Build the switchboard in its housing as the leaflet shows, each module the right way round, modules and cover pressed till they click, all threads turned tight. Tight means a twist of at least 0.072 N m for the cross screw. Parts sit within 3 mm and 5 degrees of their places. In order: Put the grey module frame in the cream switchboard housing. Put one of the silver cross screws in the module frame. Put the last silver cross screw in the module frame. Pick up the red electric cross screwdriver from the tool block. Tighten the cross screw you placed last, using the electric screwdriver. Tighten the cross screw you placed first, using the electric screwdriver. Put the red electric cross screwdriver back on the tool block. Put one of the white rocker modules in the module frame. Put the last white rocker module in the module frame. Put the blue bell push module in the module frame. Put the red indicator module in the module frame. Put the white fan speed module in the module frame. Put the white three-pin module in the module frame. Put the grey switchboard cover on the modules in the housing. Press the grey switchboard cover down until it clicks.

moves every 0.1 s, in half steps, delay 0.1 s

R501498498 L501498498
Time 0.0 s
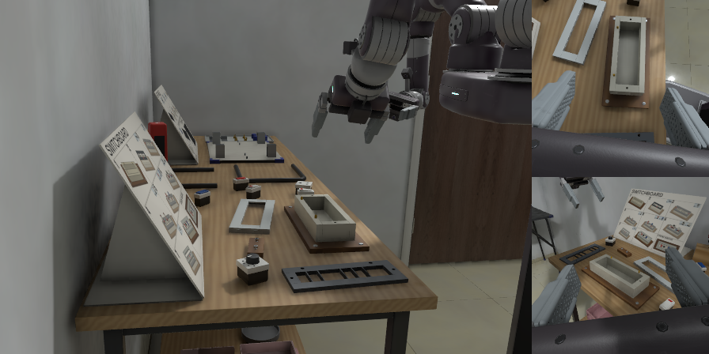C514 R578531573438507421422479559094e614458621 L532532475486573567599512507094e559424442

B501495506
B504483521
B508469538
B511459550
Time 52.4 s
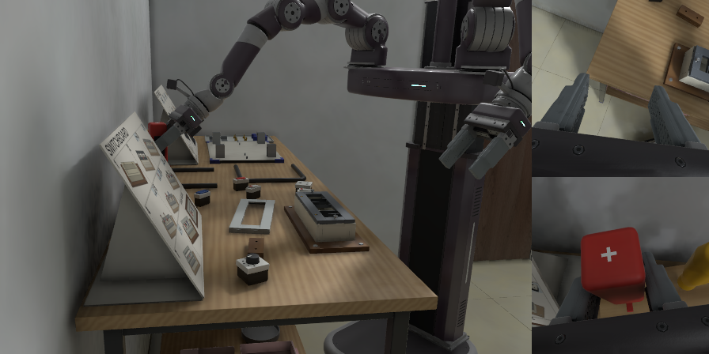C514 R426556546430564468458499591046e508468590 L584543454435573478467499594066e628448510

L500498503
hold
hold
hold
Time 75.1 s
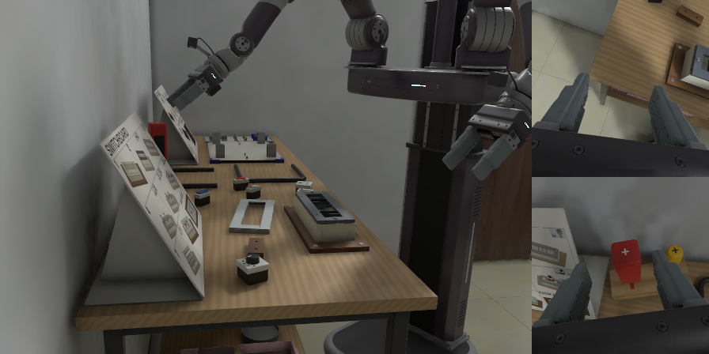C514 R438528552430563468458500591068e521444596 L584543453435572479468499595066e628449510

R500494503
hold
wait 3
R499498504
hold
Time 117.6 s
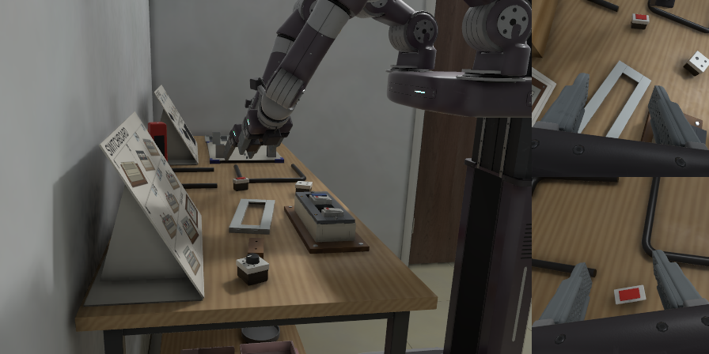C514 R477573598467570563588499547068e527468570 L487550529473566570593499536067e548458491

R503514495 L405528510500484503500
L425534506502484504500
L447532502502486504500
L471524499500490503500
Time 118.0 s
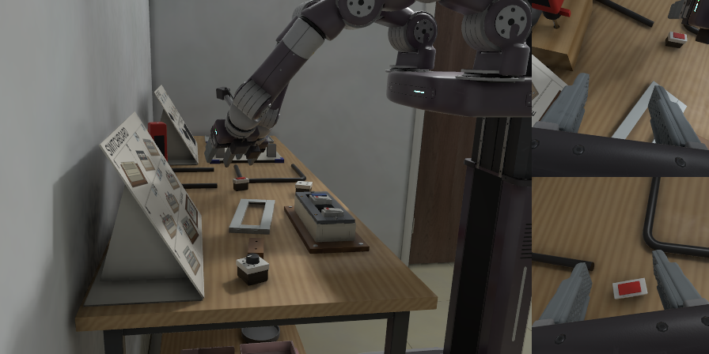C514 R477576597467571562588500547068e526472569 L467557531465564568589499546067e539473493

hold
hold
hold
hold
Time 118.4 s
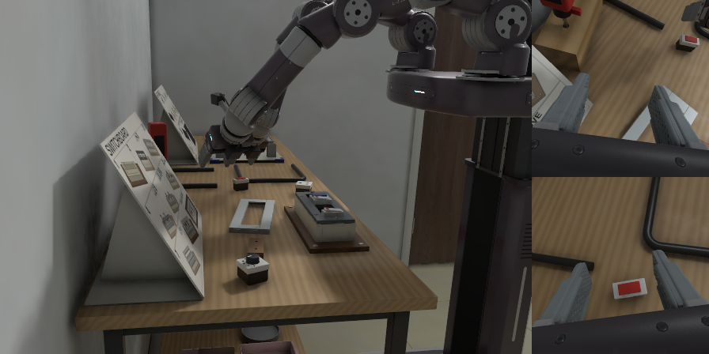C514 R477576597467571562588500547068e526472569 L466558531463564567588500548067e539475493

R507512497500498500494
R509528494500498500491
R511536495500498500500
R508538496
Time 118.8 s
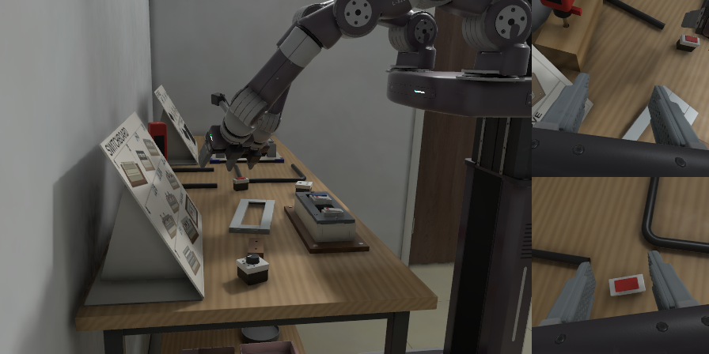C514 R478580596466571562588500548059e526475568 L466558531463564567588500548067e539475493

R507534497500498500500 L502498501
R504526498
R503514500
L503498500
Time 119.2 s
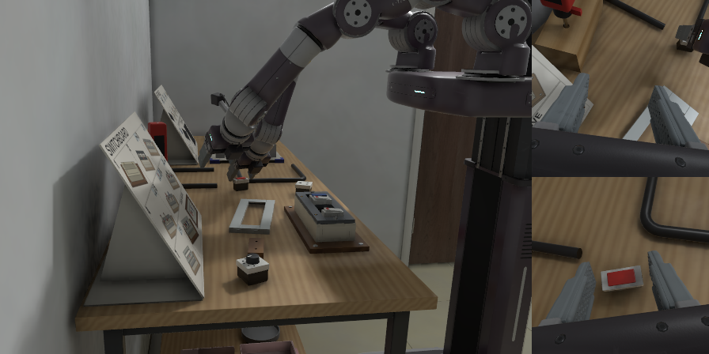C514 R479587596466571562587499549059e527482568 L466558531463564567588500548067e539475493

hold
R502498501500500500473
hold
hold
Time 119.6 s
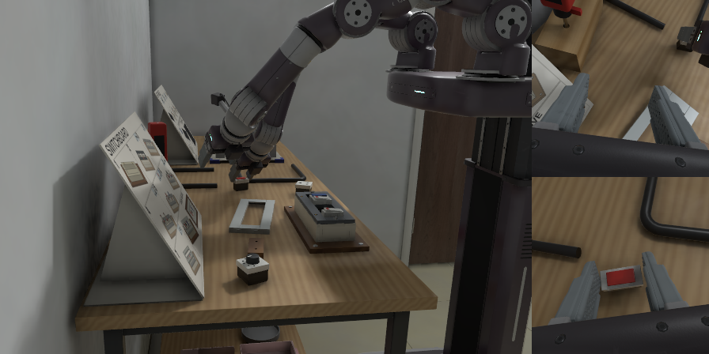C514 R479587596466571562587499549044e527483568 L466558531463564567588500548067e539475493

hold
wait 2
R503474500
R504448501
R510420502500504500500
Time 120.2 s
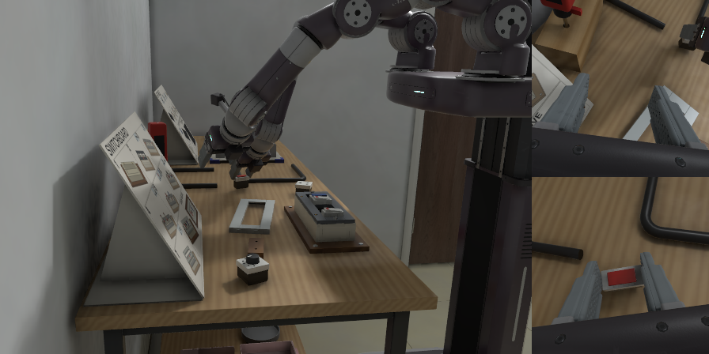C514 R479584596466571562587500549044e527481568 L465558531463564567588500548067e539475493

R518400505500508500500
R532390510500510500500
R545394517501512498500
R564422523503516500500
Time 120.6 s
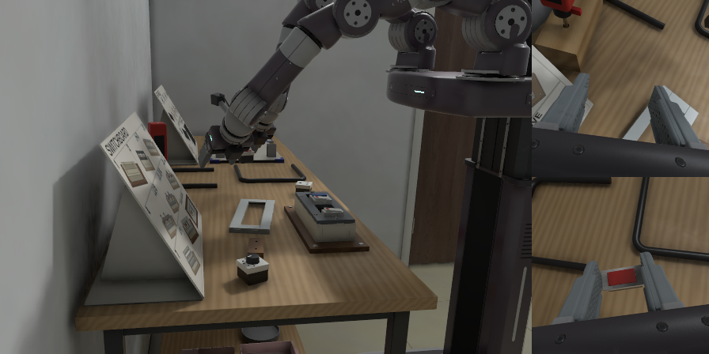C514 R484563597468571563589501545044e530461568 L466558531463564567588500548067e539475493

R575456528503520500500
R566494524501518498500
R545518517501514498500
R521516508
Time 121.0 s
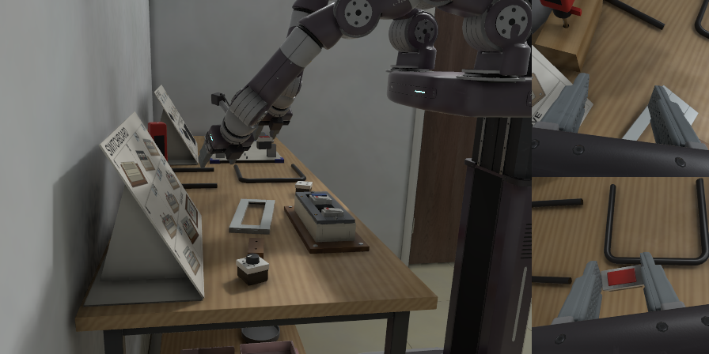C514 R498558602477570567594500533044e534451570 L466558531463564567588500548067e539476493

R509506501500504500500
hold
R503498500500500500500
hold
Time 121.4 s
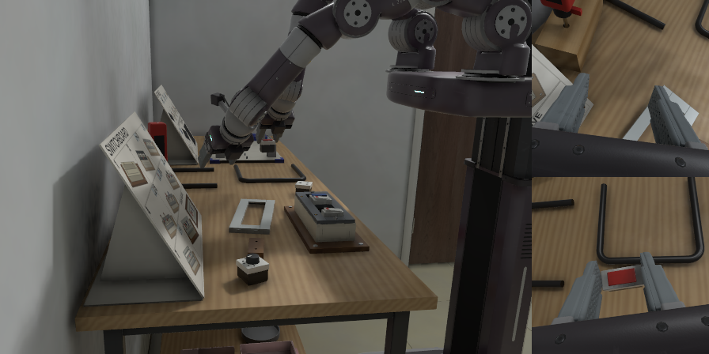C514 R498559603478570567595500531044e534452570 L466558531463564567588500548067e539475493

B500505500
B499513500
R502496497 B498522499
B498530499
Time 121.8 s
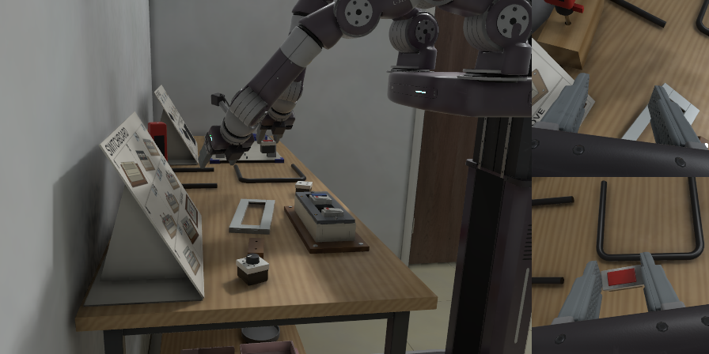C514 R499559599478571567595500531044e535452565 L466558527463565567588500548067e540475488

B497539499
B497547499
B496553499
B496558499
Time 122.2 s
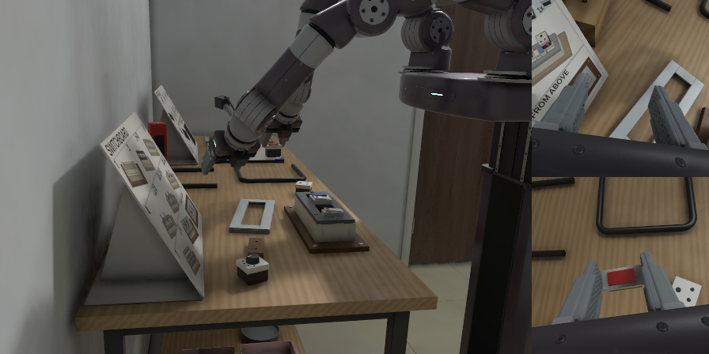C514 R503559582478571567595500531044e538452552 L470558511463564567588500548067e543475475

B496563498
B496567498
B495570499
B495570499
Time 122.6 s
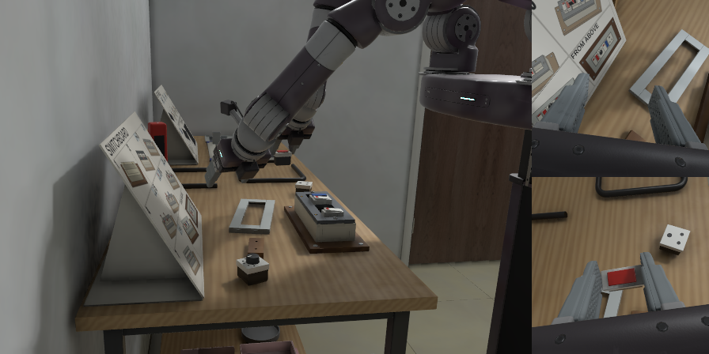C514 R510559552478571568595500531044e545452519 L476558481464564568588500547067e549475442

B495570498
B495569498
B495566498
B496562499
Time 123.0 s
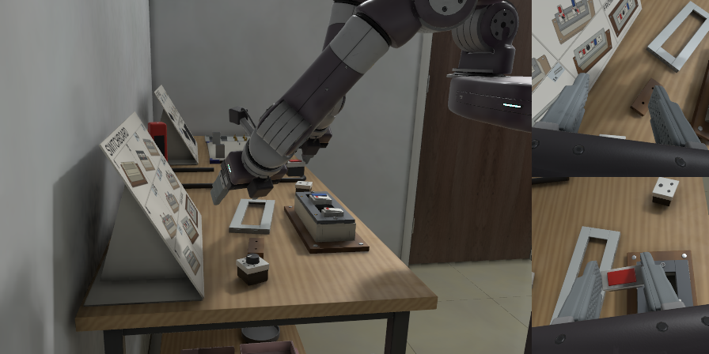C514 R516558527479570568595500530044e550452497 L482558455464564568588500547067e554475420

B496557499
B496552499
B497545499
B498537499
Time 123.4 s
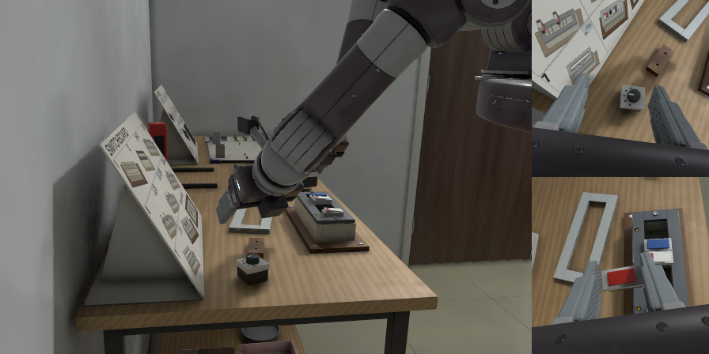C514 R521558503479570568595500530044e555452473 L487558432464564568589500547067e559475396

B498528499
B498520499
B499510500
hold
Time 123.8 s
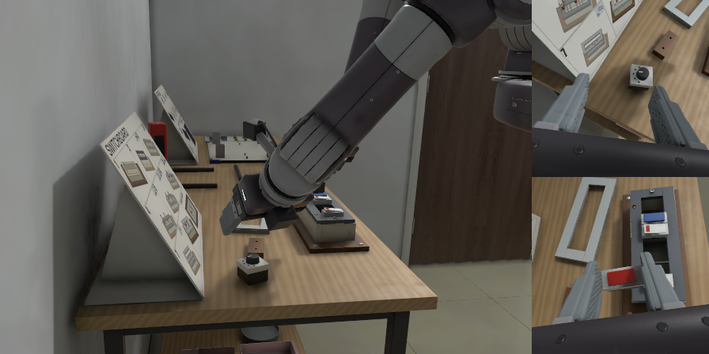C514 R523558493479570568596500530044e558452460 L489558422465564568589500546067e561476383

hold
hold
hold
hold
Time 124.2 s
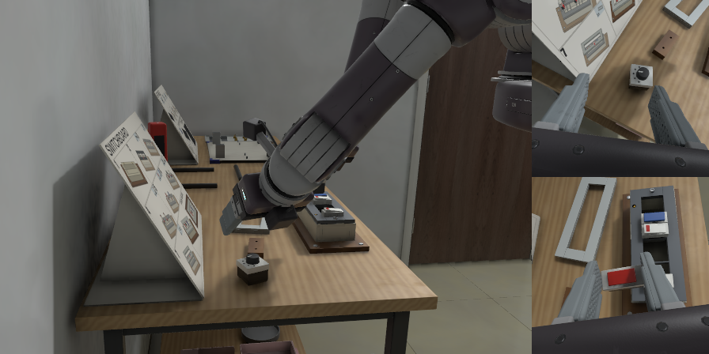C514 R523559493479571568596500530044e558452459 L489558422465564568589500546067e561475383

R518498513500504500500
R532502527500510500500
R543514540500514500500
R546526542500516500500
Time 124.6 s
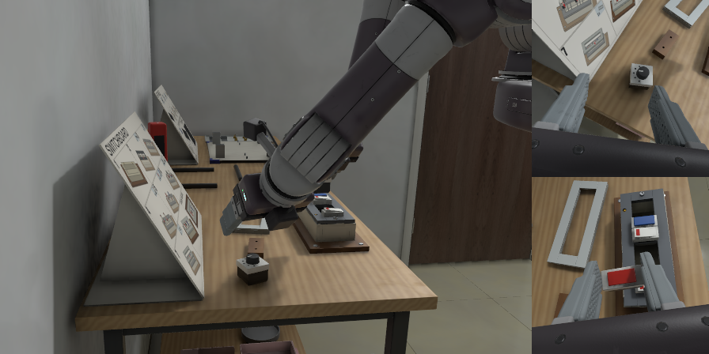C514 R527559497482571569597500525044e558452461 L489558422465564568589500546067e561475383

R537532531500514500500
R523530516500510500500
R511518508
hold
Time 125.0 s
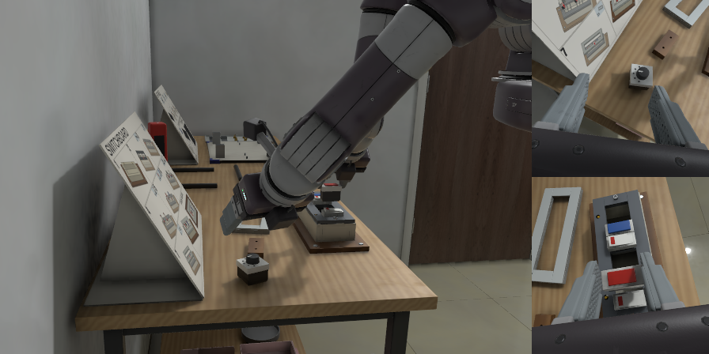C514 R534566503489571570599500516044e557457464 L489558422465564568589500546067e561475383

hold
hold
R503502500
R502506497
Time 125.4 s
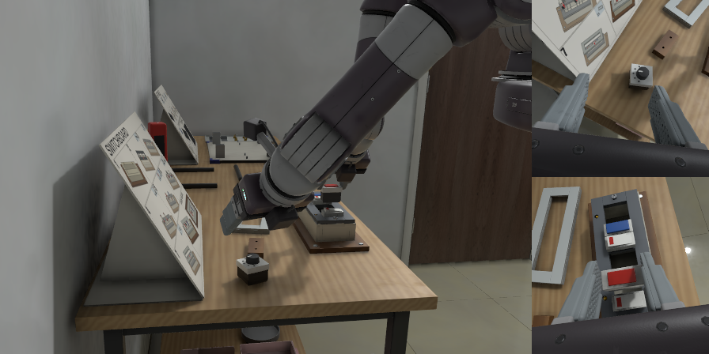C514 R534566503489571570599500516044e557457465 L489558422465564568589500546067e561475383

R502508497
R503510500
R503510500
R503510500
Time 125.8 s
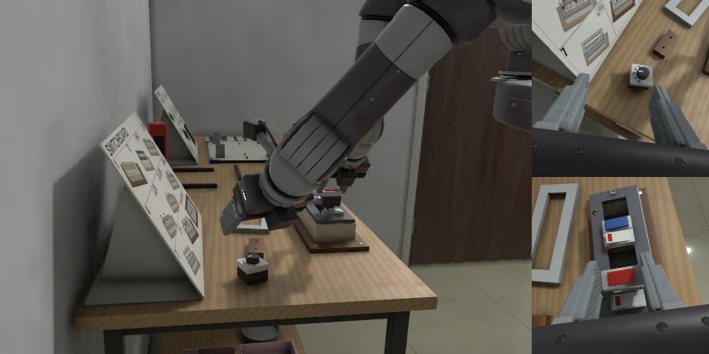C514 R534569503489571570599500516044e556459464 L489558422465564568589500546067e561475383

R503510500
R503508500
R503508500
R501510498
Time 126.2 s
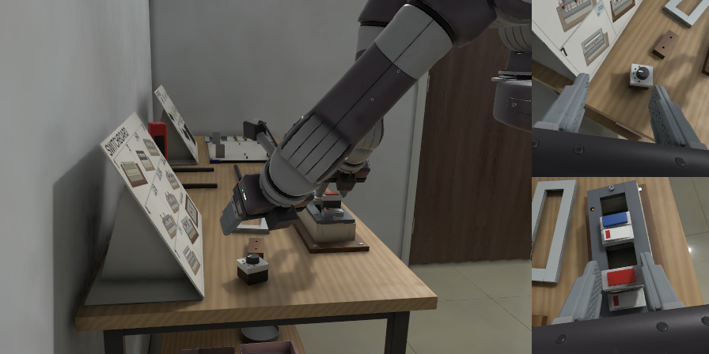C514 R534571502489571570599500516044e556462464 L489558422465564568589500546067e561475383

R500510500
hold
R503500500
hold
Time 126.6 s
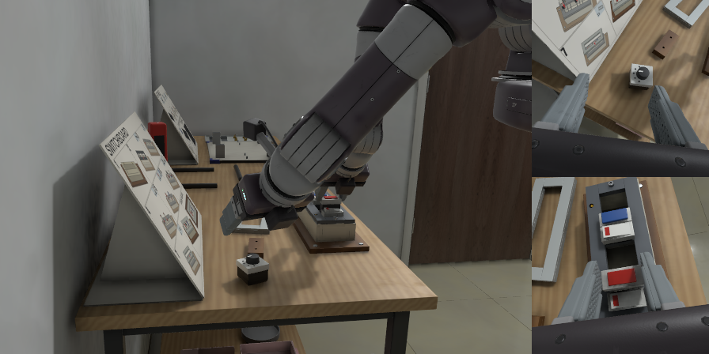C514 R534573502489571570599500516044e555464464 L489558422465564568589500546067e561475383

hold
R502512501
R502524501
R503528500
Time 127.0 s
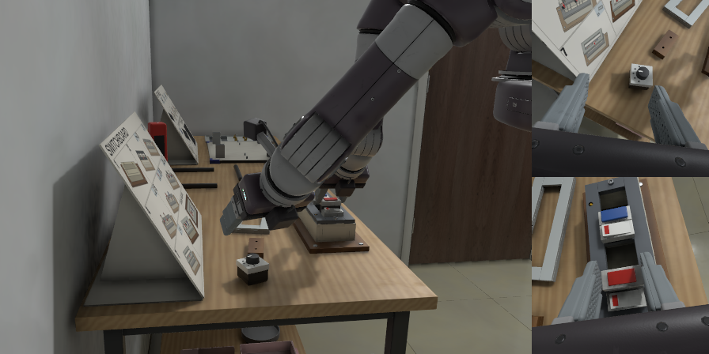C514 R534575503488571570599500516044e555465464 L489558422465564568589500546067e561475383

R503524500
R503518500
R503514500
R503516500
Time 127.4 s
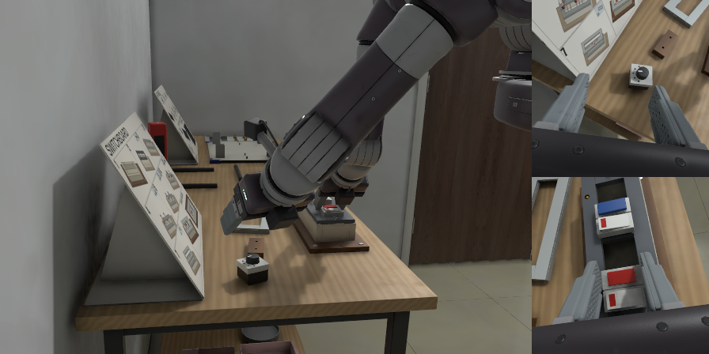C514 R534578503488570571599500516044e555470464 L489558422464564568589500546067e561475383

hold
hold
hold
hold
R503504500497500500500
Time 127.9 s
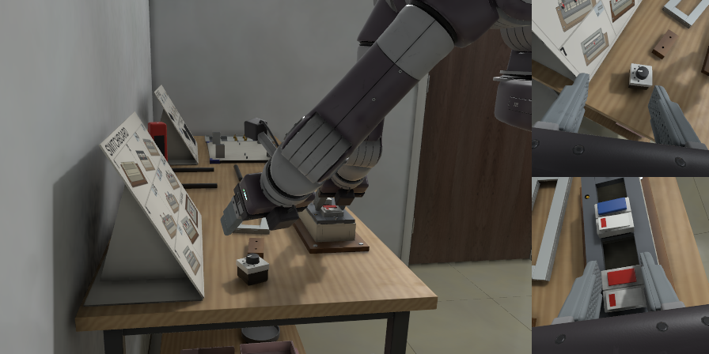C514 R534578503488570571599500516044e555470464 L489558422464564568589500546067e561476383

R503496500500500500500
R503494500
hold
hold
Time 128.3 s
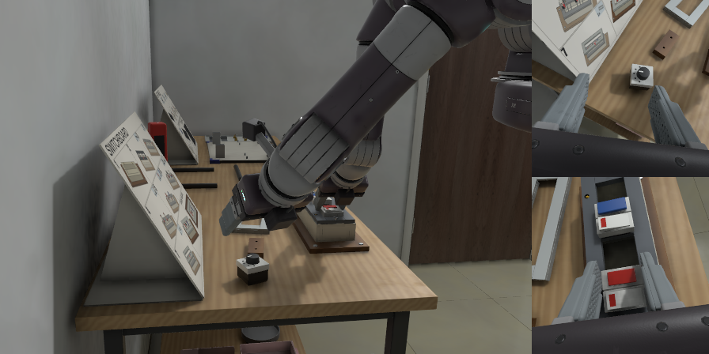C514 R534578503489570571599500516044e556470464 L489558422465564568589500546067e561476383

hold
hold
R503498500500500500500
hold
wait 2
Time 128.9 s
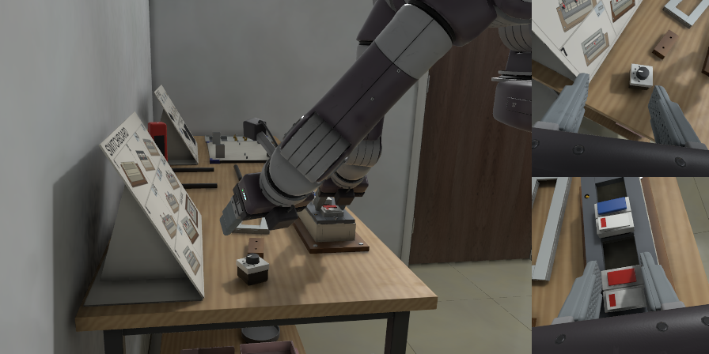C514 R534578503488570570599500516044e556470464 L489558422465564568589500546067e561475383

R503498500500500500514
hold
hold
hold
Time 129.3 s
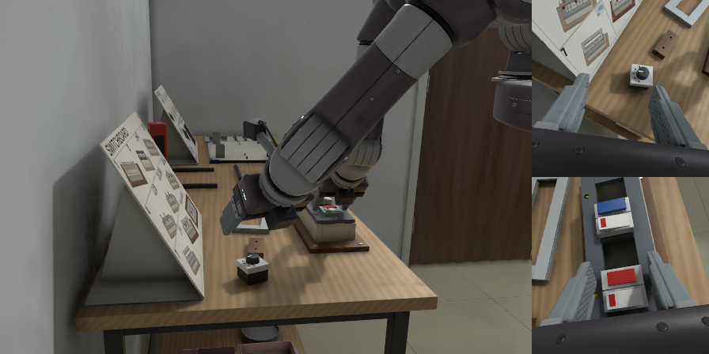C514 R534578503489570570599500516058e556469464 L489558422465564568589500546067e561475383

R503488500 L501498508
R503464500502500501500 L503500531
R501440508502502501503 L504504557500498500500
R499422529500508500500 L504512581500496500500
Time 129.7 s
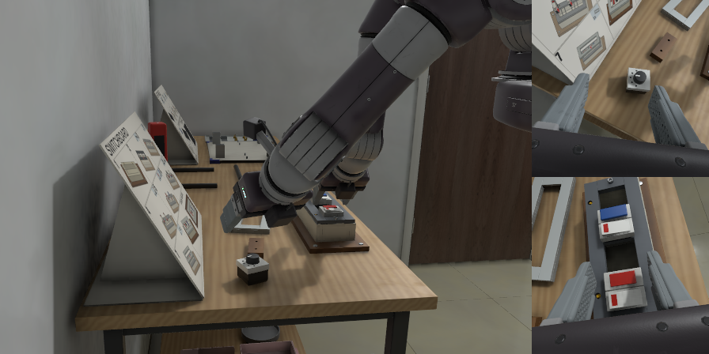C514 R534573502488570571599500516058e556466464 L489559426465564568589500546067e561476384

R498416555500514500504 L505526594
R496426583500518500500 L504546588499496502500
R493440600501518498500 L504558568
R491452611501518498500 L503554544
